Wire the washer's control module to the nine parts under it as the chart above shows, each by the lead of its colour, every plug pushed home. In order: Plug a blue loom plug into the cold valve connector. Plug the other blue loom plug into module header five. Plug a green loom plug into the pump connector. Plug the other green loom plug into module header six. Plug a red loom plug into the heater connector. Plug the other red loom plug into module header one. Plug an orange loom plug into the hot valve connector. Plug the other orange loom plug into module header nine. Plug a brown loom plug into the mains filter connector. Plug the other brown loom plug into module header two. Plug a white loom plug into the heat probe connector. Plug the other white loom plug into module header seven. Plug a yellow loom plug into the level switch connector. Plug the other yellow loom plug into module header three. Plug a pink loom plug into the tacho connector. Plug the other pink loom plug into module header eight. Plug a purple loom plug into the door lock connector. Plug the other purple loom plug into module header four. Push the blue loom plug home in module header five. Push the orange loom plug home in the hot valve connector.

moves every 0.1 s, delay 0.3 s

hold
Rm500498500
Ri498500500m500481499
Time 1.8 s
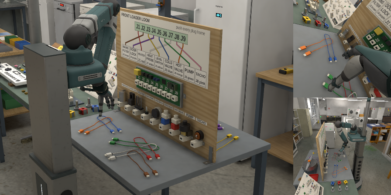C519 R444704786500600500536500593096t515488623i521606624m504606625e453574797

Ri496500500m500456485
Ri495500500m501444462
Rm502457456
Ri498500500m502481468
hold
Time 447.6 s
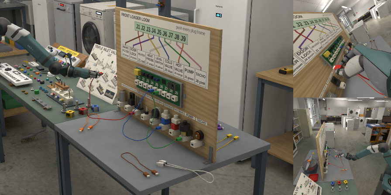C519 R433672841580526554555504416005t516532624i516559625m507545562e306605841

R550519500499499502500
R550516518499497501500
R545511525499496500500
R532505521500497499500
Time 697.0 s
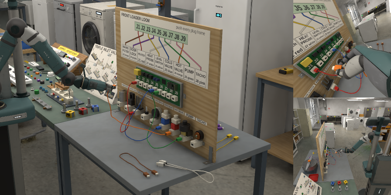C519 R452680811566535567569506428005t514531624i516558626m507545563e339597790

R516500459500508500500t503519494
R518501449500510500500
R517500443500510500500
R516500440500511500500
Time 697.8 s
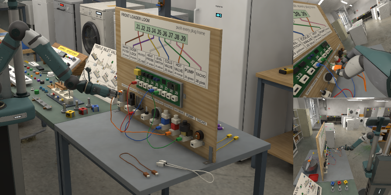C519 R462680782577535554555506417005t514531624i516558626m507545563e344599782

R503500438500510500500
R500500440500510500500
R499500450500508500500t504519494
R498500463499506500500
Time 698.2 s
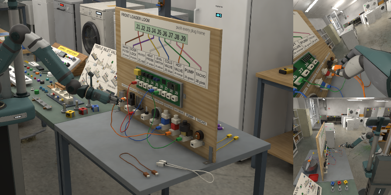C519 R466680759584535543543506410005t514531624i516558626m507545563e347602775

R498499480
hold
R499500498
hold
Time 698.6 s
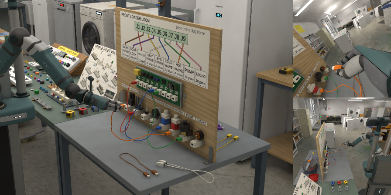C519 R466680736588535532532506405005t515531624i516558626m507545563e348604768

R499500499 B499500501
R499500499 B492500505
B478500511
R499499502500500499500 B463500517
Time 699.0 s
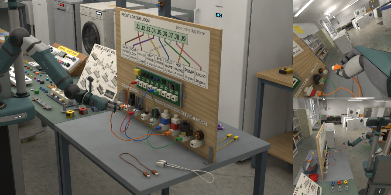C519 R466680733589535530530505405006t515531624i516558626m507545563e348604768

B451499520
R498499502 B445499525
R499499501 B443499525
B445499525
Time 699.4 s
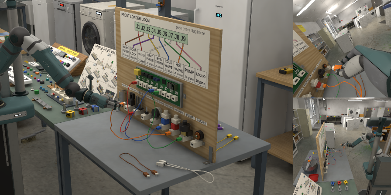C519 R465680747588535533534505406006t515531624i516558626m507545563e345604777

B452500523
B465500518
B479500512
B493500508
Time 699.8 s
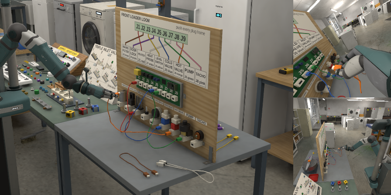C519 R456680783585534540541505409006t515531624i516558626m507545563e335604803

R501501498 B500500516
R501501500 B502500530
B500500536
B500500526
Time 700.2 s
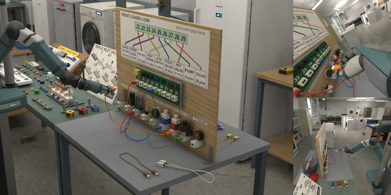C519 R452680798583534543544505410006t515531624i516558626m507545563e330604814

hold
R500500496
hold
R499499501
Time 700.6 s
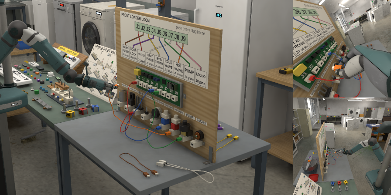C519 R455680813579534550552505414006t515531624i516558626m507545563e332604819

hold
hold
R500500500
hold
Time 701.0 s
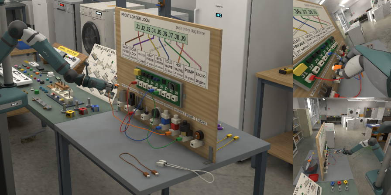C519 R455680813580534550551505414006t515531624i516558626m507545563e332604818

hold
hold
hold
hold
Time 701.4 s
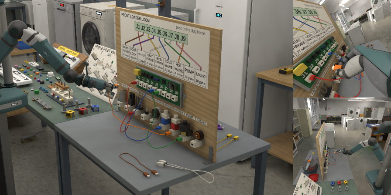C519 R455680812580534550551505414006t515531624i516558626m507545563e332604818

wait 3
R499500498
R497500486500502500500
R493500471500505500500
R488499456500508500500
R484499445500510500500
R481500441500511500500
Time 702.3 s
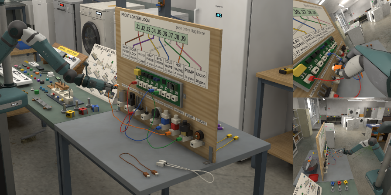C519 R454680810580534549550505414006t515531624i516558626m507545563e332604818

R479500440500511500500
R476500441500511500500
R475500444500511500500
R478499454500509500500
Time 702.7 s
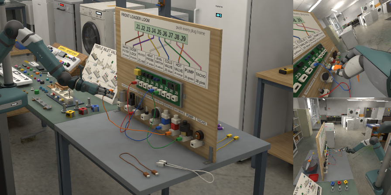C519 R448680788586534538539505408006t515531624i516558626m507545563e329603812

R482500466500507501500
R490500482
hold
hold
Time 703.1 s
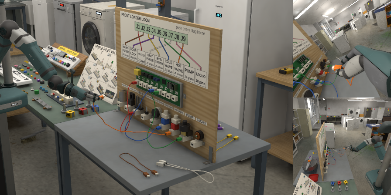C519 R438680765591534525525505403006t515531624i516558626m507545563e325601805

R500500499
hold
hold
hold
B500500505
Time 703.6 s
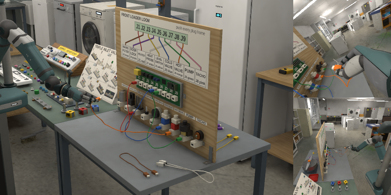C519 R435680761591535522521506402006t515531624i516558626m507545563e323601804

B500500518
R500500501 B500500536
B500500552
R500500502 B500500560
B500500562
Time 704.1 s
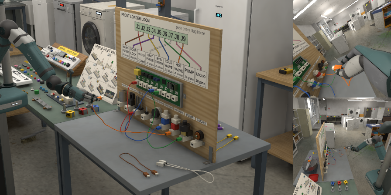C519 R438680766590535525525506403006t515531624i516558626m507545563e324601805

B500500555
B500500542
R500499499 B500500525
R500499498 B504500508
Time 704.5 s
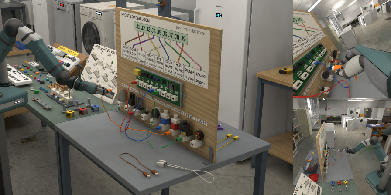C519 R446680794585535539540506408006t515531624i516558626m507545563e329601815

R500500498 B515500499
B531500498
B544500500
B548500501
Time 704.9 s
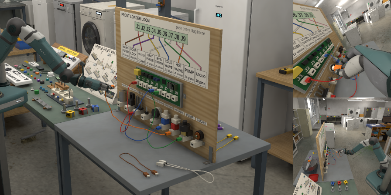C519 R450680808582535546547505412006t515531624i516558626m507545563e331601820

B542500501
B529500501
B513500501
hold
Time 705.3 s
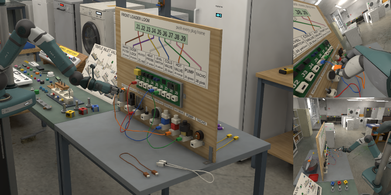C519 R464680797582535546547506412006t515531624i516558626m507545563e344601810

hold
hold
hold
hold
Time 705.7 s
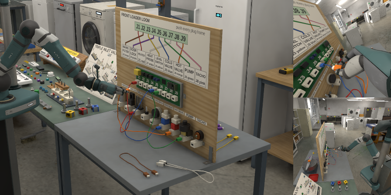C519 R470680794582535546547506412006t515531624i516558626m507545563e351601806

hold
hold
hold
hold
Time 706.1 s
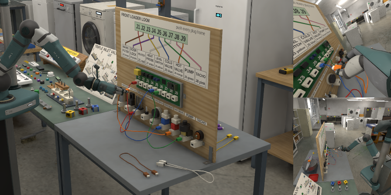C519 R470680794582535546547506412006t515531624i516558626m507545563e351601806

R509499489499501501500
R520498476498503502500
R529497463497504504500
R533495454496505505500
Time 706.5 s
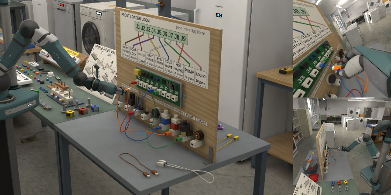C519 R470680794582535546547506412006t515531624i516558626m507545563e351601806

R534495448496505505500
R533495445497505504500
R533496443497505504500
R533498447497504505500
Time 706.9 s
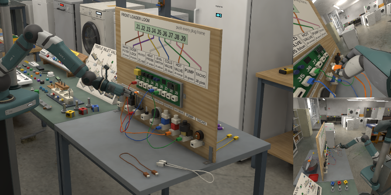C519 R483679777582542539542504409006t515531624i516558626m507545563e356606801

R540505470497501504500
R548512497498497502500
R549514517499496500500
R544510525500495499500
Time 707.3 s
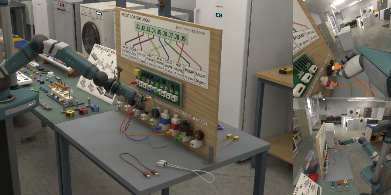C519 R498678755580550533536503407006t515531624i516558626m507545563e366617792

R532504520500496499500
R520501514
R509500507500499499500
hold
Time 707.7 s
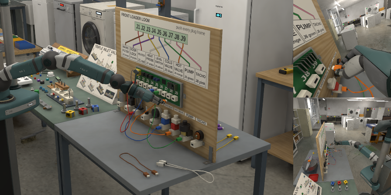C519 R516683761578551537541503409006t515531624i516558626m507545563e379638792

hold
hold
hold
hold
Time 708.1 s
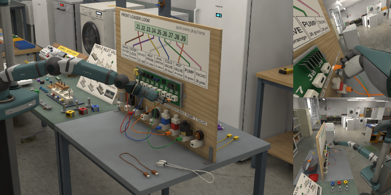C519 R521683764577551538543502410006t515531624i516558626m507545563e382646792

R501499501
hold
hold
hold
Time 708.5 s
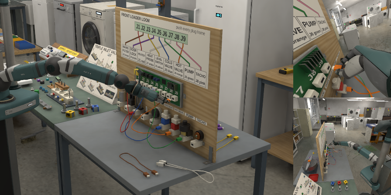C519 R521683765577551538543502410006t515531624i516558626m507545563e382646793

hold
hold
R503500502
R505500504501500499500
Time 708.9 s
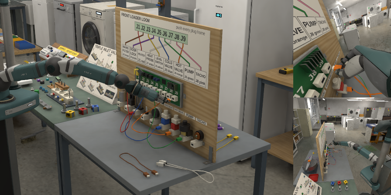C519 R521683765577551538543502410006t515531624i516558626m507545563e382646793

R506501504
R506501504500499499500
R505499503
R504500503500500499500
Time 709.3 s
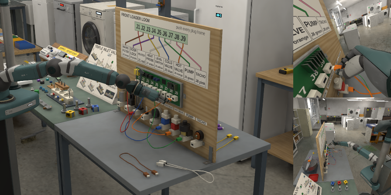C519 R523683766578550539543503410006t515531624i516558626m507545563e383648793

R503499502503501494500
R502499502506503489500
R502500502507503486500
R502501502507503485500
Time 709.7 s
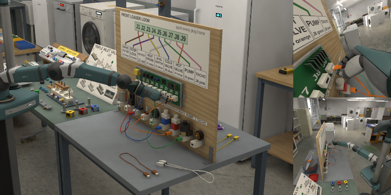C519 R525683767578548539544502410005t515531624i516558626m507545563e384653793

R502503502507502485500
R501502501506502486500
R501502500504501491500t503520494i504480492
hold
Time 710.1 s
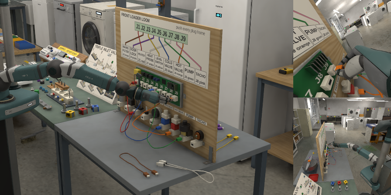C519 R525682767588527539540502409005t514531624i516558626m507545563e383650794

hold
R501500500
hold
hold
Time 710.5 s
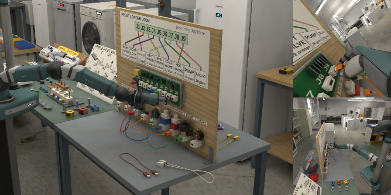C519 R525683768590516539540502408004t512532624i522557626m507545563e384652794

hold
hold
hold
hold
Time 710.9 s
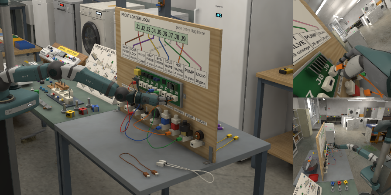C519 R525683767591516539539502408002t510533623i524556626m507545563e384652794

hold
hold
hold
hold
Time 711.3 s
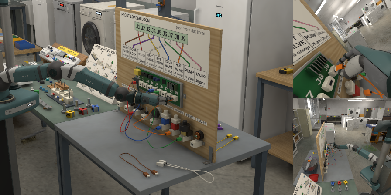C519 R525683767591516539539502408002t510533623i524556626m507545563e384652794

hold
hold
R500500500
R499501499
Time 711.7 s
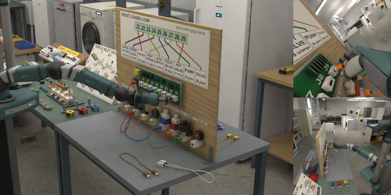C519 R525683767591516539539502408002t510533623i524556626m507545563e384652794

R498501499t507517495i496482492
R497501498
R499500499i496483493
R501500500
R502500501t507517496
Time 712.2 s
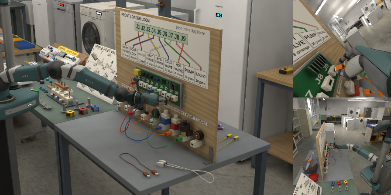C519 R525683767591516539539502408003t510533624i523556626m507545563e384651794

R502500502t507517495
hold
R501500501
hold
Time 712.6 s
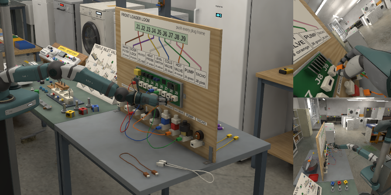C519 R525683767591516539539502408004t510532624i520557626m507545563e384651794

hold
hold
hold
R489500493500501500500t506515496i499483494
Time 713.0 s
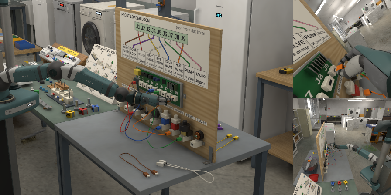C519 R525683767591516539539502408004t510532624i519557626m507545563e384652794

R474500486500503500500t506514496i499484494
R459499483500503500500t506513497i500485495
R452500486500503500500
R450507490499503502500t505513497i502485495
R451515493499503503500
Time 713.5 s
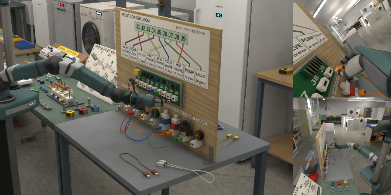C519 R518683763592516537537502407005t510532624i516558627m507545563e382645793

R457525499498501505500i501486495
R462534504497500507500t504513497
R466538507496500508500
R467540508496499508500i502487496
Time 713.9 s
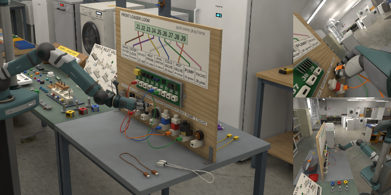C519 R499686760593518533533502406006t512530625i516558627m507545563e373627791

R467541508496499508500
R468541508497499508500
R469541508497499508500
R471542508497499508500
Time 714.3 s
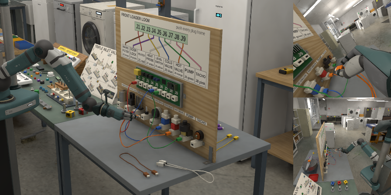C519 R481705762590531532533501406006t513530625i516558626m507545563e370624791

R479545506497499506500
R487547505498499504500
R496543503499499503500
R502534501
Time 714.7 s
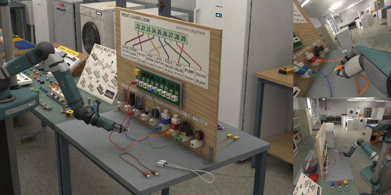C519 R468723766585542532535500406006t513530625i516558627m507545563e371626790

R503519500
R501506500
hold
hold
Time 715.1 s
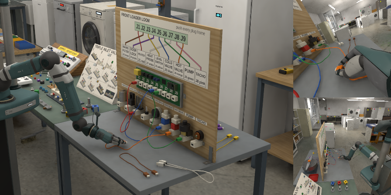C519 R466739767583546532536500407006t513530625i516558627m507545563e377638788

R502506501t503513497
R503511501t503511497i502488496
R502508501i502489497
R500502501500500500500t503510498i502490497m500500501
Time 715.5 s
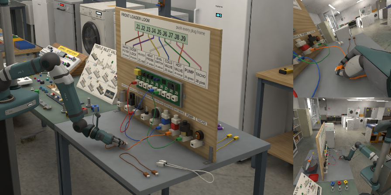C519 R467741767583546532536500407006t513530625i516558627m507545563e378639788

Rm500500502
R500501500t501509498i501490497
Ri501491497m500499502
Rt501509498m500499502
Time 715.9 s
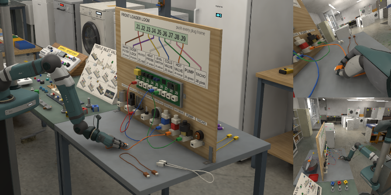C519 R467744767583545532536500407006t514530625i516558627m507545563e379642788

hold
R500501500t501507498i500495498m500500502
Rt501503499i500501499m500500502
Rt501500499i499505499m500500507
Ri500506499
